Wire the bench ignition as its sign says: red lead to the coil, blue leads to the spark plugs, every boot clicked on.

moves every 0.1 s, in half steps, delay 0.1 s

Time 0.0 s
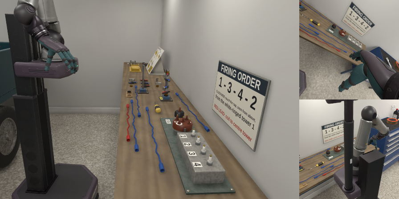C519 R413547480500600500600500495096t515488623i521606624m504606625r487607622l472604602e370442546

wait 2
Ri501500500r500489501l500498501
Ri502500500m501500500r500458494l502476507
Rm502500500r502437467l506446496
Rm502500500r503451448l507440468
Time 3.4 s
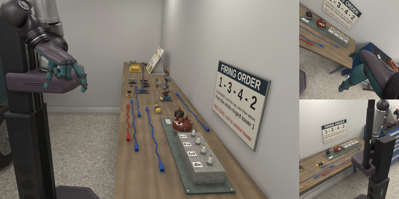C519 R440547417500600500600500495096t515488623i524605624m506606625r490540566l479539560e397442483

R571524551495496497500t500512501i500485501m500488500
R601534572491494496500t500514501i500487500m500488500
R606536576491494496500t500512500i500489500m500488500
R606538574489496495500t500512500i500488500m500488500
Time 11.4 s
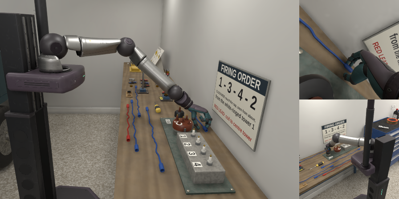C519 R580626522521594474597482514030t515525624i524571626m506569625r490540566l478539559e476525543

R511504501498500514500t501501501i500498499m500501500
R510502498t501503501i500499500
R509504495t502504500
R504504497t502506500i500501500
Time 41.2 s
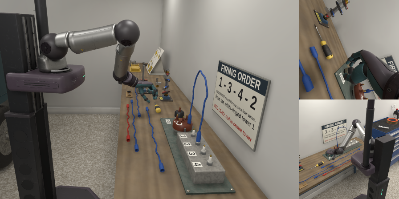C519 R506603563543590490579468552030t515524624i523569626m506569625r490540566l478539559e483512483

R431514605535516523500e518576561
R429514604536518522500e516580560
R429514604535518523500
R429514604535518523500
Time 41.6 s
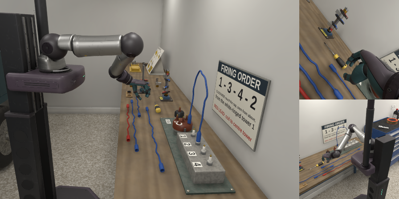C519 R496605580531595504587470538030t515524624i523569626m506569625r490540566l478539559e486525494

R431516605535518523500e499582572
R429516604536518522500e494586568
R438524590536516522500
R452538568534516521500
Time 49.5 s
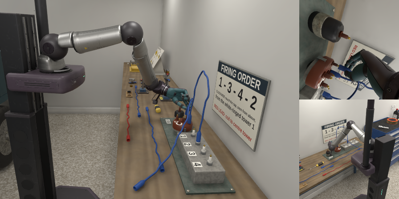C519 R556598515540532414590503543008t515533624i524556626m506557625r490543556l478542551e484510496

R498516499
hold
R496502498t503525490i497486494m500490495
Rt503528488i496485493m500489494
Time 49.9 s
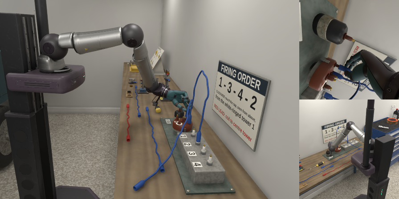C519 R556600515540532414590503543008t515533624i524556626m506557625r490543556l478542551e485511496

Rt504531486i496484492m499488493
R496500498500500500500i496484493
hold
R496500498t505535482i496481491m499485492
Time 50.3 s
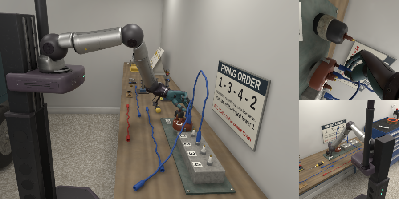C519 R556600515540532414590502543007t515534624i523557626m506557625r490543556l478542551e485511496

R495504496t508548468i494472485m499478486
R494508495t508549466i493471484m499477485
R493514492t508548469i492472486m499475485
R491518491
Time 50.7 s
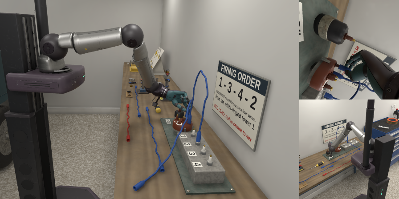C519 R556600515540532414590502543006t515536623i524556626m505557625r490543556l478542551e485512496

R491522491t508548468i492470484m499474484
R494522490t508549467i492468483m498473483
R492526489t508550466m498472482
R490528489t508547470i492470485m498474484
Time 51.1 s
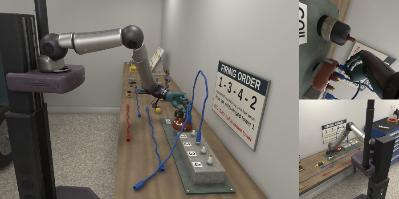C519 R555602515541531414590501543005t514536623i524556626m506557626r490543556l478542551e485513497

R490530489t507543475i493473487m498476486l500500501
R489530486t506539479i494475488m499478488r500500501
Rt505535483i494479490m499481489l501499501
Rt505530487i495483493m499483491r500499502l501499502
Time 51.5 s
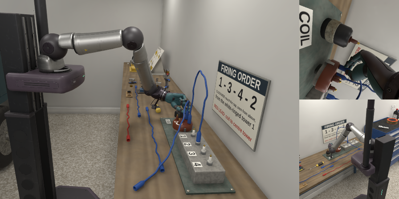C519 R555604516541531415590501544004t513536623i524553626m504557626r490543557l478542551e485514498

Rt505525490i496486494m501485493r500499502
Rt505519493i499488495m504488494r500499502l500499502
Rt505513496i503490497m505490496r500499502
Rt504508498i500494498m501492497r500499502l501499502
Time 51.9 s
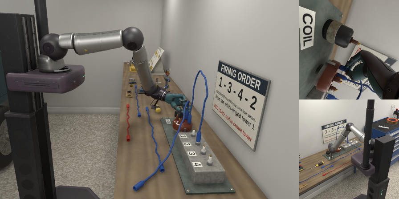C519 R554604516541531415590501544004t512537624i524553626m507559627r490542559l478540554e485515498

Rt504506498i499495498m499493497r500499503l501500502
R495512482t503505499i499496499m499494498r500500502
R495502491500502500500t501502500i500499500m500498500r500500499l500500499e501506494
R496492500500500500500t500499500i500501500m501501500
R497490501t500497500i500503500m501503500
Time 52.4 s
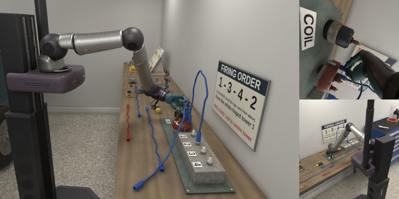C519 R554605516541532415590501544006t512536624i524554626m507560627r490541561l479540555e485515497

Rt500495500i500505500m500504499
Rt501489500i501515499m499509498r500500502l500500502
Rt502493500i500516498m499506498
Rt503497500i499509499m500503499
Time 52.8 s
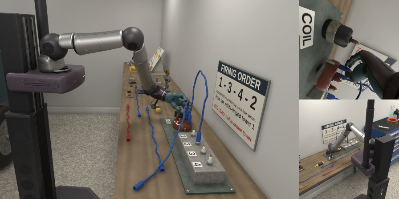C519 R554604516541532415590502544023t512528624i525564626m506567626r490541561l478540555e485514497

Ri499500500m500499500r500500502l500500502
hold
R496496503501500498500t500498500i500499500m500502500r500500502l500500502
R489480519504502497500i500501500m500502500r500500502
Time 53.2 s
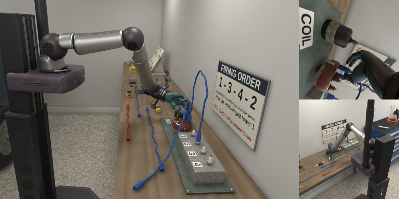C519 R554604516541532415590502544026t515527624i524568625m506568625r490541564l478540558e485514497

R478460538508508497500t500498500l501500501
R461450541517516497500r500500502l501500501
R448452522524524496500
R436472472527528495500e494478462
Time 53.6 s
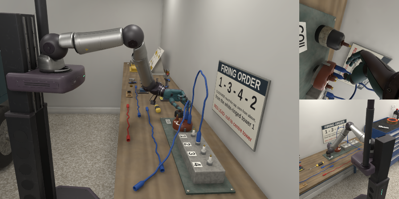C519 R550598522537536414592498539029t514525624i524569625m506569625r490541566l479540559e485510499

R433490422525526494500e490480431
R430504390523526493500e486486407
R431506379522524495500
R429508378522524495500
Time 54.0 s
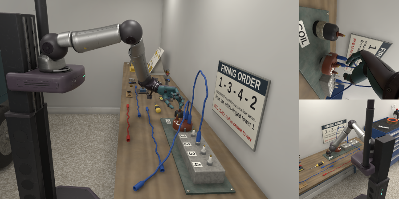C519 R538597510526548416597489523029t515525624i524569625m506569625r490541566l479540559e482506485

R429508378522524495500
R429510378522524495500e463484401
R429510378522524495500e456486397
R433510375522524495500e448484398
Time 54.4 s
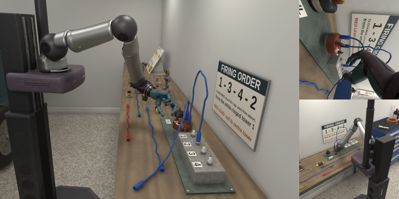C519 R526599490516558420598484508029t515525624i524569625m506569625r490541566l479540559e476503468

R438508374522524495500e439478400
R443508372522524495500e432476404
R447510369525524494500e422478403
R452510367525526494500e416476410
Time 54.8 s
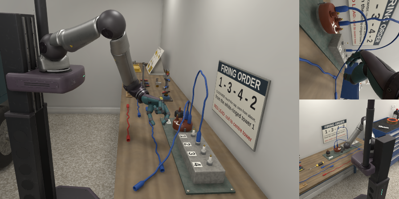C519 R515601468507568427598481492029t515525624i524569625m506569625r490541566l479540559e465499451

R457512365527526495500e408478413
R465512364527526495500e408478423
R467510363527526495500e404480431
R470512362525528494500e407484439
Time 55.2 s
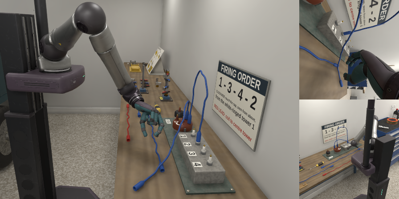C519 R508603445499579439595481474029t515525624i524569625m506569625r490541566l479540559e449495437

R471510360526528492500e408488446
R473510361526528492500e413490455
R473514366528526493500e419496460
R477528385528528493500e440510467
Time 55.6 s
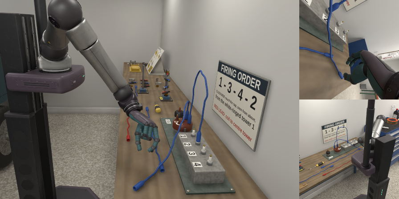C519 R503606422493588452588483456029t515525624i524569625m506569625r490541566l479540559e433493429

R482540412528528493500e459528470
R491544449522524495500e480536477
R495536478515516496500e492530485
R497522496508508497500e499518493
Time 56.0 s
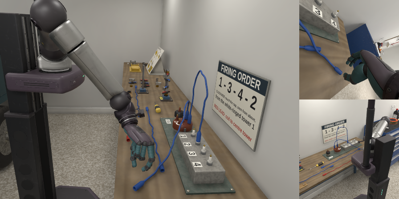C519 R500613408490594468579488440029t515525624i524569625m506569625r490541566l479540559e428498425

Re502510496
hold
hold
hold
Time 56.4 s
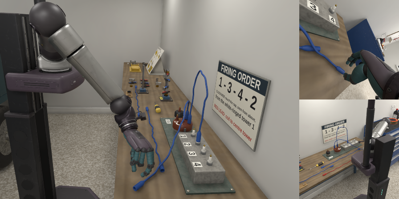C519 R500615408490595470578489438029t515525624i524569625m506569625r490541566l479540559e428499424

R499498502500500500500
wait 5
R498498504
hold
hold
R502524501
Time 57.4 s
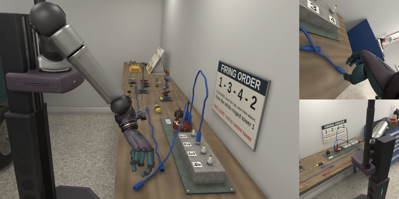C519 R500615408490595470578489438029t515525624i524569625m506569625r490541566l479540559e428499424

R504548500500498500500
R505562498
R504552497t500504500i500495500m500495500e510554489
R501534498
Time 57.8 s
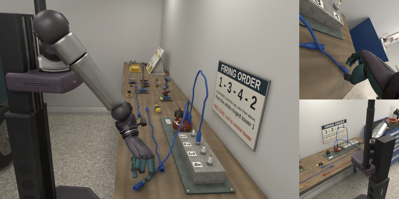C519 R501624407490595470578489439027t515526624i524568625m506568625r490541566l479540559e431506423

R500518500t500504500i500495500m500495500
R498506499t500503500i500495500m500495500
R499502502t500503500i500495500m500495500
Rt500503500i500495500m500495500
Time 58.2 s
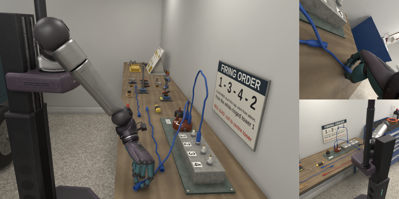C519 R501626407490595470578489439016t515530624i524561625m506561626r490541566l479540559e431509422

Rt500504500i500495500m500495500
Rt501499500i500495500m500500499
R497500501t501501500i500499500m500498499
Rt502513497i499495498m499493497r500500498l500500499
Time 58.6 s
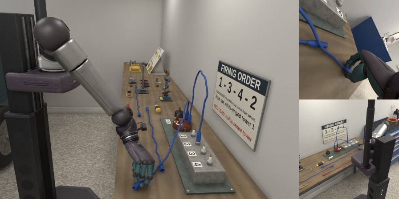C519 R502626407490595470578489439014t514530624i524558626m507559625r490541566l479540559e431509422

Rt503525491i498490495m499488495r500500497l500500497
Rt504531487i497485494m499485493
Ri497485494r500500497l501500498
Rm499485493r500500497l501501498
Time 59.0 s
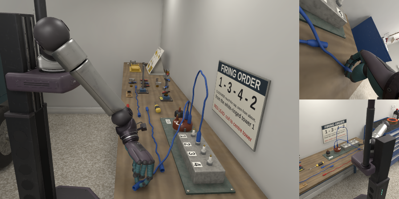C519 R501626407490595470578489439009t514533624i524557626m506558625r490541563l479540556e431509422

R497496501501500498500i496484493l501501498
R497472501504500495500r500500497l500500498
R496442498511502490500l500500498
R496414498519502483500t503522492i498487495m500489495r499500497l500500498e439436498
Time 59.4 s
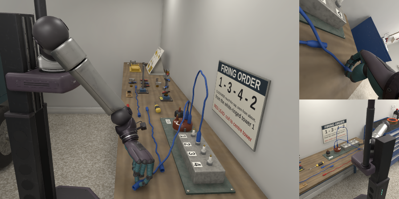C519 R501623407492596473578489439009t514533624i523558626m506557625r491541560l479540554e429506422

R499406497525504474500t503520493i499488495m500490495l500500498e422436496
R513414500531504472500r500501498l500501498e423454495
R530428503532504469500e436470494
R548446507534504470500e456496490
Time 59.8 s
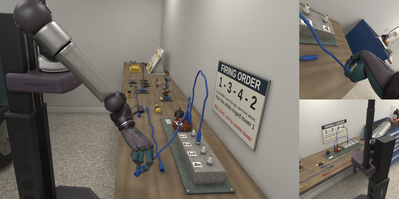C519 R504608407507599489575487435009t514533624i524557625m507557625r490541557l479541551e417497421

R558460508533504467500r499501499e468516487
R565468508535504468500e476532484
R566470509533504467500
R566470509535504468500
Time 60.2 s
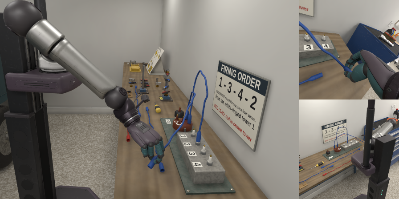C519 R515602409525596508571487430009t514533624i524557625m507557625r490542556l478541551e412501419

R566472509533504467500
R566472509535504468500
R566474511533504467500
R567472512533506467500
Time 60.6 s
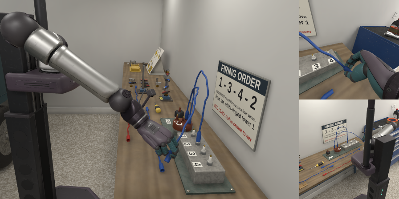C519 R529597412545584528566489426009t514533624i524557625m507557625r490542556l478541551e411509417

R567474512533506467500
R568474510535506468500r500501499
R567474512535504468500
R567474512533504467500
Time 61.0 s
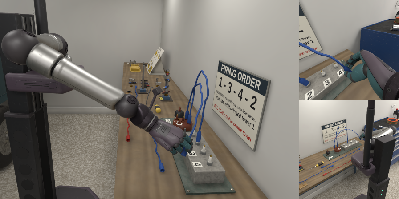C519 R542592414561567542562493422009t514533624i524557625m507557625r490543556l478541551e412522415

R567474512533504467500
R567476512533504467500t503524491i497487495m499488494
R567482514533504467500t503522492i497488496m499489495
R557506516532504471500t503521492i497489496m499490495
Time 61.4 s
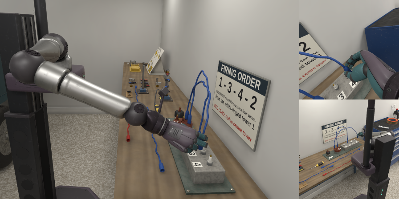C519 R553588416571548551560496420009t514533624i525557625m507557625r490543556l478541551e416537416

R543530516525504474500t503524491i497487495m499488494
R527544517520504481500t503527489i497485493m499487493
R516542514513504486500t503521492i497488495m499490495
R508526511508502493500
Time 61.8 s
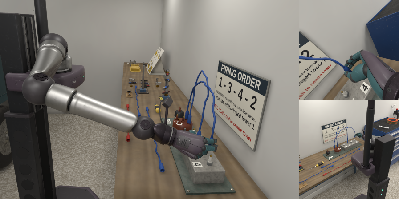C519 R560593418578531555558500418009t514533624i525556625m507557625r490543556l478541551e419555421

R502512505i497490496
hold
hold
hold
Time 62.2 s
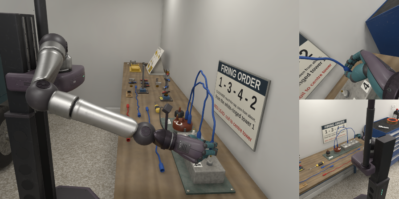C519 R560595419578529555558500418009t514532624i524557625m507557625r490543556l478541551e419558422

R500502500496500500500
R503508499491500500500
R503514499
R501518503
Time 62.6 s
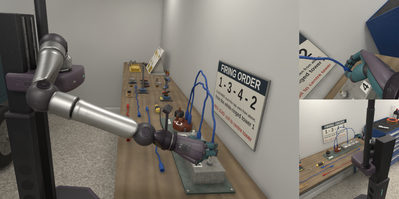C519 R561596418578531554558497418009t514532624i524557625m507557625r490543556l478541551e420559423

R498520504
R498520504
R499514502
R499508502
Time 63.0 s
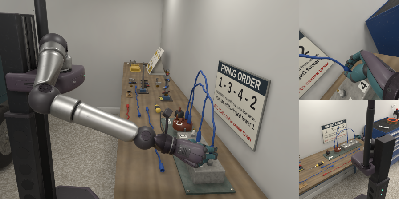C519 R561600418578531554558497418010t515532624i524557625m507557625r490543556l478541551e420561424

hold
hold
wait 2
Rt503531486i496483492m499485492
Rt505537481i495479490m498482490e504492497
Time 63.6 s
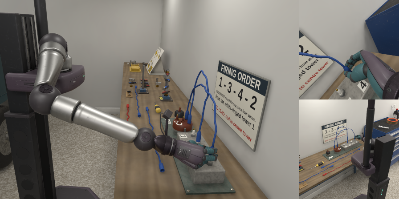C519 R561600418578531554558497418009t515533624i524557625m507557625r490543556l478541551e421561424

Rt505540479i496478489m498481489e504486495
Rt506544474i493476488m496479488e507482494
Rt507548470i492474486m496477486e507480494
Rt508549467i494471484m499476484e507480494
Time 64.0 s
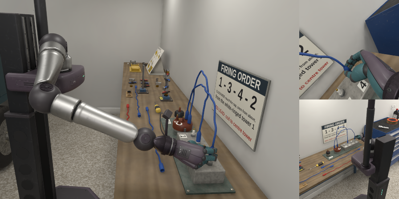C519 R561600418578532554558497418008t515534624i524557625m505556625r490543556l478541551e421559423

R498502504t508548468
R497506505
R497512507
R496516509
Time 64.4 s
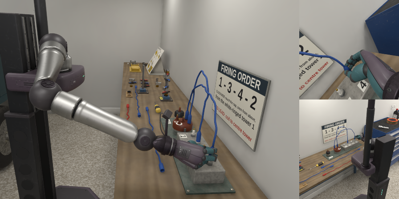C519 R561601419578531554558497418007t515534623i524558626m506557625r490543556l478541551e422558423

R498522510
R498526510
R498526510
R497526512
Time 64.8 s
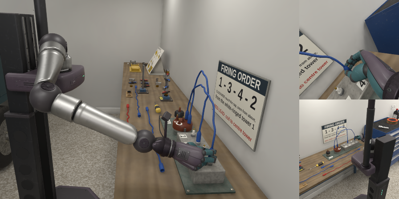C519 R560602419579531554557496418007t515535623i525558626m506557625r490543556l478541551e422560423

R497528512
R499530513t508547468i493472485m498474484
R499530513
hold
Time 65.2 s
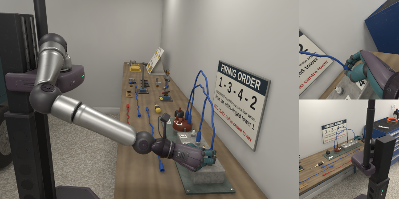C519 R560603419579530554557496418007t517536623i526559626m507558625r490543556l478541551e422561424

hold
hold
hold
Re506496501
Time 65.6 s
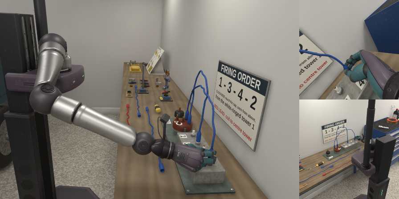C519 R560603419579530553557495418007t517536623i526560626m507558625r490543556l478541551e421561424

Re510490498
Re512484497
hold
R499526515
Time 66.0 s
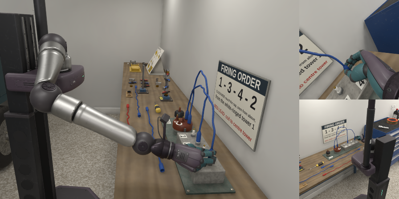C519 R560603419579530553557495418007t517536623i526560626m507558625r490543556l478541551e422559423

R501528516
hold
R500524518
R493522523
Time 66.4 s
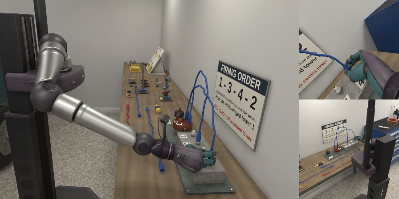C519 R560604419579530553557495418007t517537622i526560626m507558625r490543556l478541551e423559423

R493520525
R493520525
R493520523
hold
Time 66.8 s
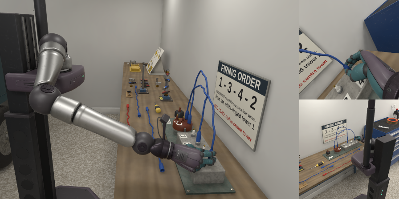C519 R560604419579530553556495418007t517539622i526562627m507561626r490543556l478541551e421561424

hold
R497506512501498503500t503527487i495481493m498482492
R497494505500500500500t500502499i499498499m500498499
R496492503t500498500i500502500m501501500
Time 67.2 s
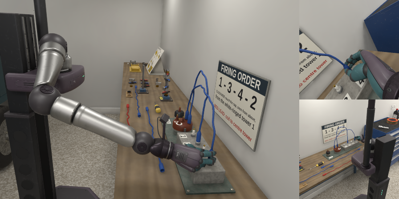C519 R560604419579531552556495418009t517538622i527563627m506561626r490543556l478541551e420562424

Rt500496500i499504500m501503500
Rt500491500i499507499m500507499r500499502l500499502
Rt499491501i498505498r500499504l500499503
Rt499493502i498501499
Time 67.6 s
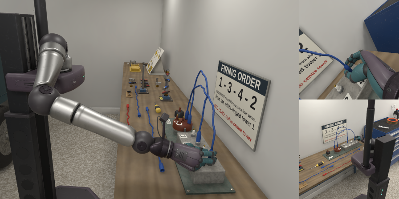C519 R559604420579530553556495418024t516530623i526569626m507568625r490542558l478541553e420562424

R499498502i498498500m500499500r500499506l501499505
Rt499499501
Rr500499505l500500503
Ri500499500r500500502l500500502
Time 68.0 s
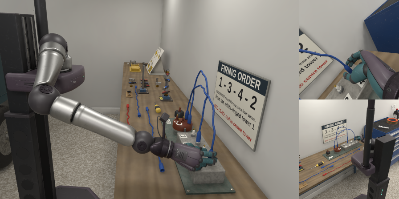C519 R560604420579530553556495418026t515527624i524567626m507568625r490540564l479540558e420561424

Rr500500502e506486496
Rm500499500e513470491
Rl500500501e519450487
Re528442487
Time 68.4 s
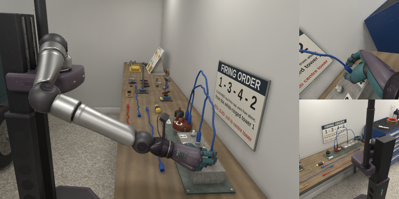C519 R560604420579530553556495418025t515527624i524567626m507567625r490540566l478540559e422557423

Re532432489
R498498504e541428493
Re547424498
Re557422505
